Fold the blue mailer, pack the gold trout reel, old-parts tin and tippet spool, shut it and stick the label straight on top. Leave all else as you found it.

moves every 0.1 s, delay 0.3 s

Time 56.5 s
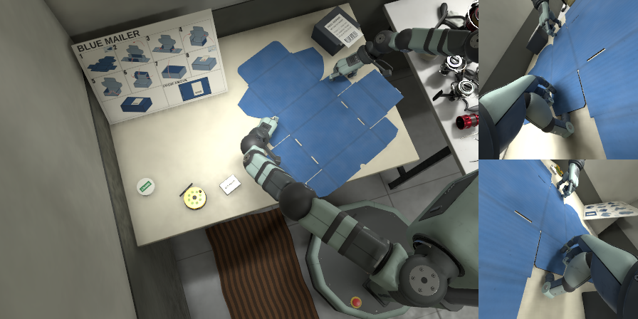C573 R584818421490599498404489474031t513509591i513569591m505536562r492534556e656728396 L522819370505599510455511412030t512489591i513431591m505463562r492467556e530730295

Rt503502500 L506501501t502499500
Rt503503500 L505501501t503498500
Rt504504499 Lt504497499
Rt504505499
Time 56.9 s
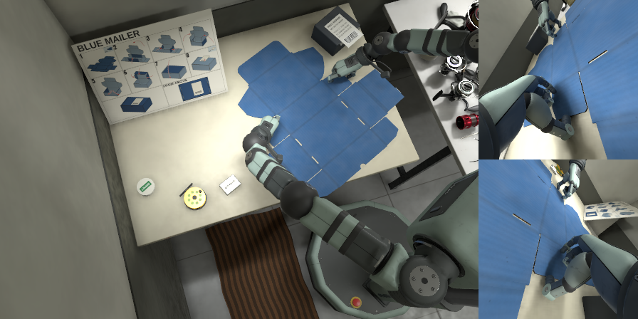C573 R583818419490599498404490474033t511507591i513569591m505536562r492534556e655728396 L523819371504599509455510411033t511492591i513431591m505463562r492467556e531730296

R496503494 L506502502t504496499
R494502493t504505499 L507501502t504496499
R494499492t504505499 L508498503
R494494492 L508494503t505495498
R493488491t505506498 L509487504
R491481490t505507497 L510480505t505494497
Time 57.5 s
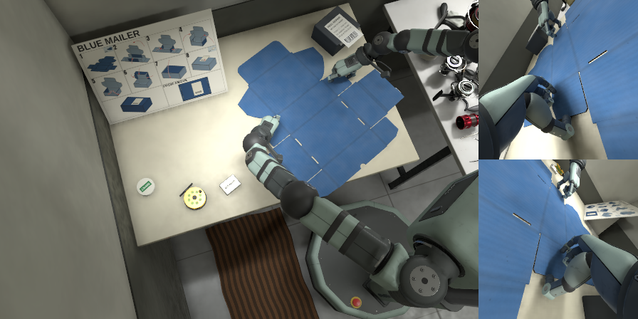C573 R583818420491600498404491475033t511507591i513569591m505536562r492534556e655728396 L523818371504599509455510411033t511492591i513431591m505463562r492467556e531730296

R488476487t505508496 L514476508t505493497
R484475484 L518477510
R479478482499502501500t506509495 L522480514501497498500t506492496
R475483479499505501500t506509495 L525484518501494498500
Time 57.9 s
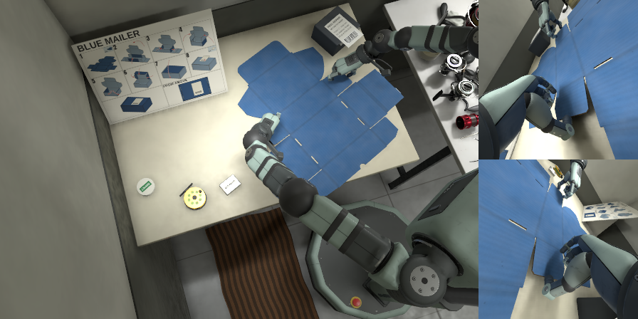C573 R582813419491600498404490475033t511507593i513569591m505536562r492534556e656724396 L523813372504600509455510411033t511493592i513431591m505463562r492467556e530725295

R472492478499508501500 L526493521500492498500t506494497
R473503480499510500500 L524503521499491498500
R476511482499511500500t501498499 L522509519500490499500t503503500
R479514484500511500500t499495501e486512498 L520513517500488500500t501506501
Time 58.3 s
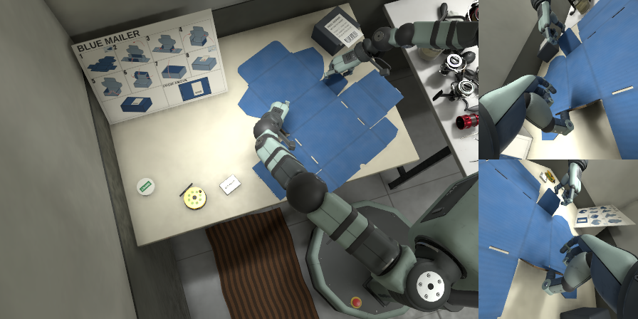C573 R575801413489599499403489479025t515515589i513569591m505536562r492534556e655717396 L531802378503599511460511409025t513485589i513431591m505463562r492467556e532715298

R480510484500511501500t499494501e486510497 L519512516501488500500t500506501
R485509486501511501500t498494500e486510497 L516509512501489500500t499506500
R492506490501507500500t498495500e491509498 L510506505501493500500t498505500
R497502496500503500500t498495500e496505500 Lt498504500
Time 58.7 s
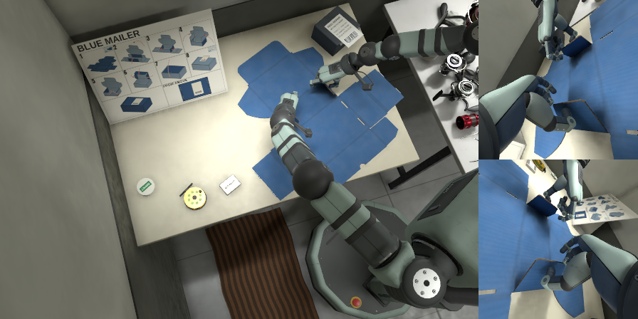C573 R564806407490600499401490495024t517516589i513569591m505536562r492534556e650718395 L539806386503599510475510404026t517486589i513431591m505463562r492467556e538715303

Re498503500 L500501499t498504499
Rt499496499 Lt498503499
Rt499497499 Lt498502499
Rt499498499
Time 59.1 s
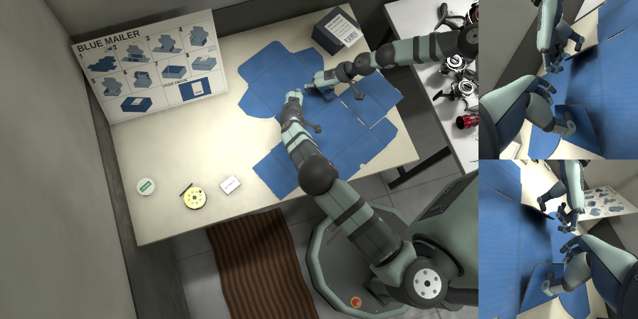C573 R561808404490599500401490504030t514510591i513569591m505536562r492534556e647721394 L542808389502599511483511402031t515490591i513431591m505463562r492467556e540717306

hold
R501499498 Lt500500499
Rt500500499
hold
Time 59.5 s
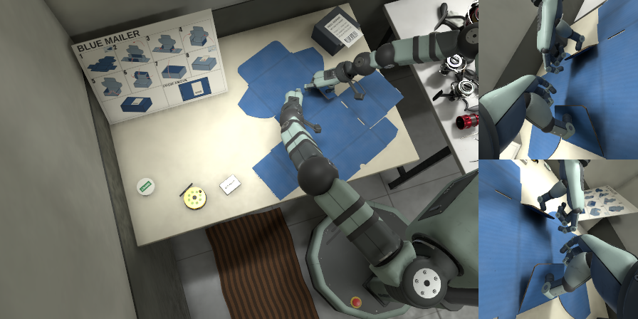C573 R561808404490599500401490503032t512508591i513569591m505536562r492534556e647721394 L542808389502599511482511402032t512492591i513431591m505463562r492467556e540717306

R500499499 Lt500500499
hold
R502491498t501500499 Lt500500499
R505478497501499500500
R510467497501498500500t501500499 L502501500500498501500t501500499
R515461499500496500500 L504505503500494501500
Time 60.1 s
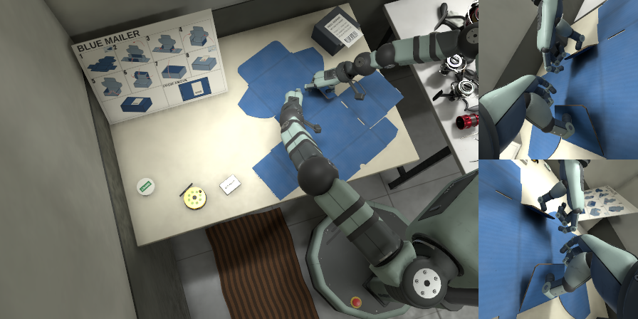C573 R561808404490599500401490503031t512509591i513569591m505536562r492534556e647720394 L542808389502599511482511402031t512491591i513431591m505463562r492467556e540717306

R515468500500496500500 L505509505500491501500
R508484500t500499500 L504511504500490500500
Rt499500500 L503510503500493500500t500500499
Rt499500500 L501506501500497500500
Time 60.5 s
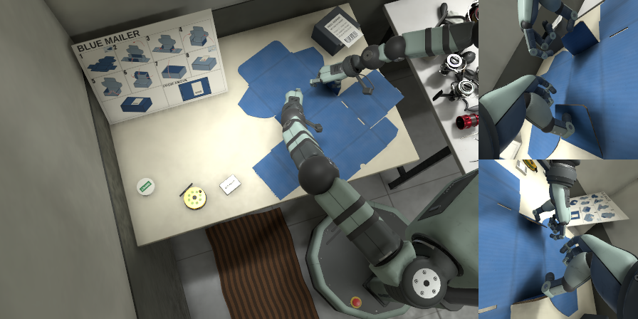C573 R565795403490599501401490500030t513510591i513569591m505536562r492534556e653711395 L543809390501599511486511402030t513490591i513431591m505463562r492467556e541717307

Rt500501500 L500502499
Rt501500500 Lt500501499
hold
hold
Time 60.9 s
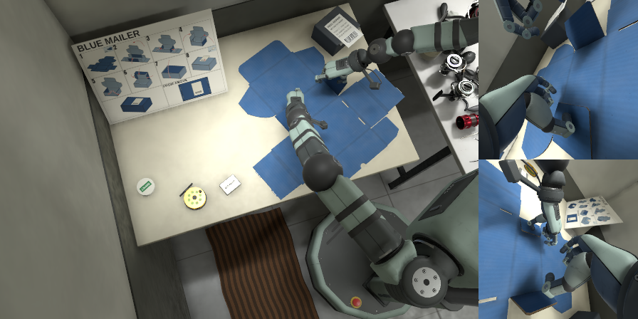C573 R567792404490599501401490498030t512510591i513569591m505536562r492534556e656709395 L544814392500599510496510401030t513490591i513431591m505463562r492467556e544721309

hold
R504500491499495499500t500497502i499503503 L500487496500501500500t500502499
R508501484498491497500t499493507i499507507 L499474492500503500500
R510501481498490496500i500507507 L498466488500505500500
R510501480498489496500 L497465484500508499500
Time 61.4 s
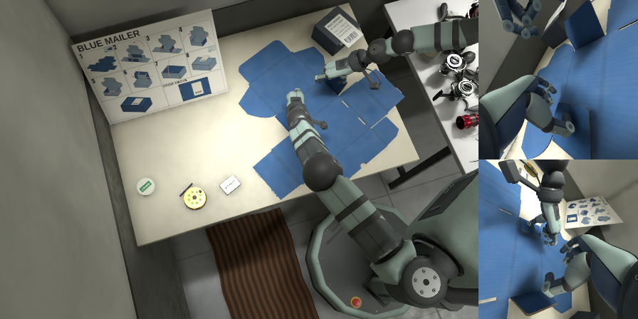C573 R567792403490599500401490498030t513510591i513569591m505536562r492534556e656709395 L544813391500599510496510401030t513490591i513431591m505463562r492467556e544721309

R510502480498489497500t500498502 L493467477500511499500t500501500e484474479
R510502481498489497500 L489471470500513500500t501500500
R510502481497490496500e498501500 L486482462500511500500t501500500
R510502480497490496500 L483493456500508500500t500499500
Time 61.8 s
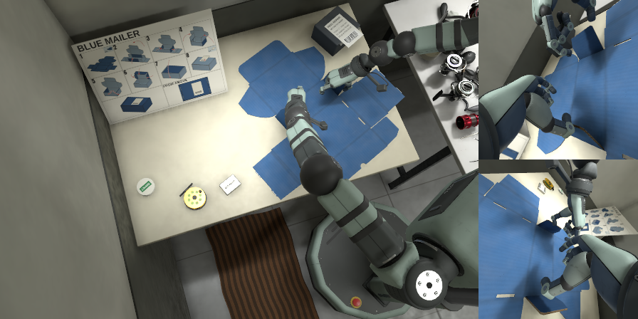C573 R572793395495600496402495482041t512503598i513577599m505536562r492534556e656707395 L543799386501599510486510401031t513490591i513431591m505463562r492467556e540708305

R509502481498489496500 L482499453500506499500
R508502482498489496500 L481501452500505499500
R507503483498489496500 L481502451500505500500
R506506484498490497500 L481504453500506500500t500501500
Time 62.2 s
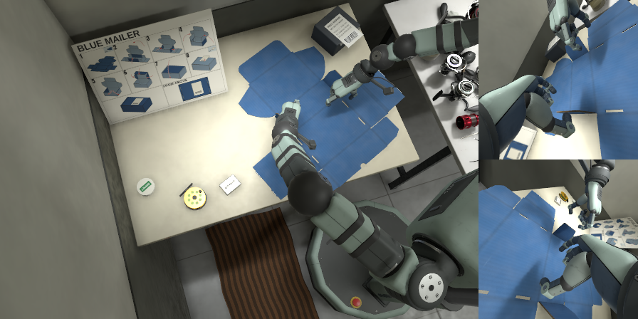C573 R576794387501600492406498467042t513502599i513577599m505536562r492534556e656707395 L536793370502599510472511404030t513490591i513431591m505463562r492467556e532699293

R503512485499494498500 L480511456
R499519486499497499500 L479517458
R496524488 L480522460499500500500
R495526490500499500500 L481525464e488520481
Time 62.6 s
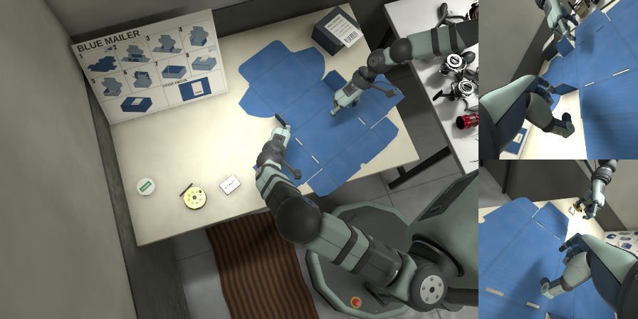C573 R579796380508599490412502453042t513502599i513577599m505536562r492534556e653706394 L527795350503599511465511407030t513490591i513431591m505463562r492467556e526696279

R495529493 L486532474
R495528494 L492537484
R498518497 L497525492
L500508498
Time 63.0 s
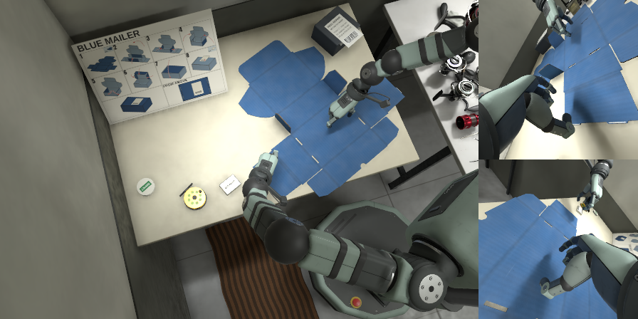C573 R577807376509599490413503451042t513502599i513577599m505536562r492534556e647712394 L519805334503599510465510407031t513491591i513431591m505463562r492467556e520701270

hold
hold
hold
hold
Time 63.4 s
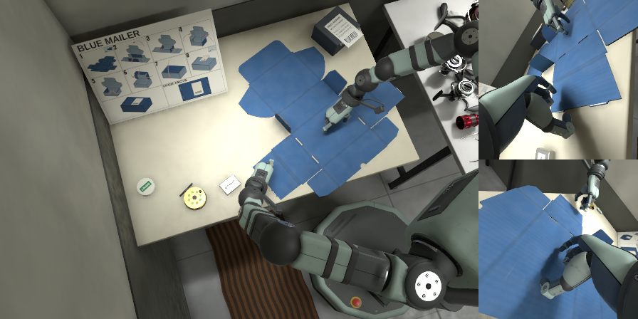C573 R575814375509599490413503451042t513502599i513577599m505536562r492534556e643717393 L517814331504599510465510407031t513491591i513431591m505463562r492467556e518710269

R500500500 L500500500
hold
R501499500 L501499500
hold
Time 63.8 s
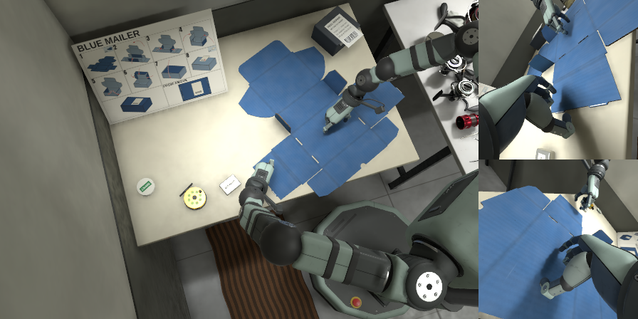C573 R575813375509599490413503451042t513502599i513577599m505536562r492534556e644717393 L517814331503599510465510407031t513491591i513431591m505463562r492467556e518710269

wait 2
R501506500
R502516500500501500500
R502521499
R502519498
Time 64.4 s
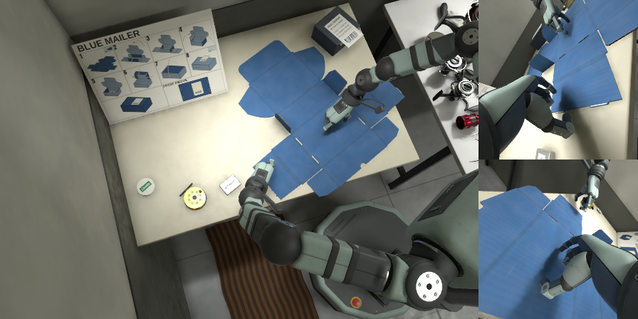C573 R575813375509599490413503451042t513502599i513577599m505536562r492534556e643717393 L517814331503599510465510407031t513491591i513431591m505463562r492467556e518710269

R502520498
R501519497t499503501i498503502
R502518497
R503518497t499505501i498506503
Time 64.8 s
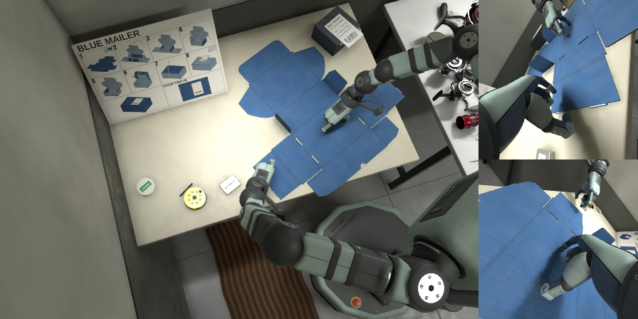C573 R575816375507599490412502452043t513500598i514574598m505536562r492534556e642720393 L518813331503599510465510407031t513491591i513431591m505463562r492467556e518710270

Rt499507500
Rt498508500i497509502
Rt499509500i497510502
Rt499510500i497511502 L499503501
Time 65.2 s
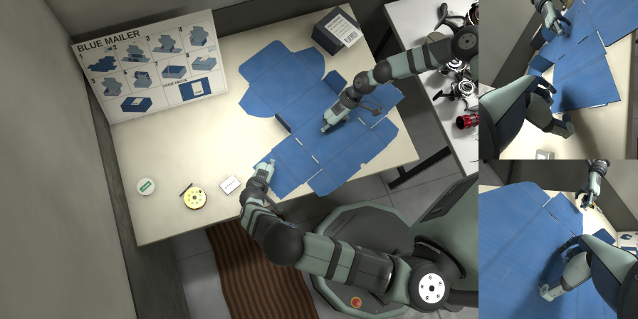C573 R574816375508599490412502452044t513498598i514571598m505536562r492534556e641720392 L518813331503599510465510407031t513491591i513431591m505463562r492467556e518711270

R503518498t499510500i497512502 L499509502500501500500
R503517498t499510500i497512502 L499513503
Rt499510499i497513501 L499515503500501499500
Rt498509500i497514501 L499512502
